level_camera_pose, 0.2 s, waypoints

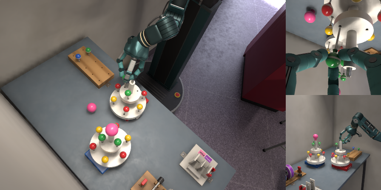R 42 689 447, -26 83 -50, 78 -13 -61, 21, tips 0 -19 152, 16 9 152, -17 10 152. Camera 913, 14 87 47, 99 -15 0
R510672362474583450578487439021t500500500i500500500m500500500

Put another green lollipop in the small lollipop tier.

R511673362473582450578488439006t500509496i488493494m512493494
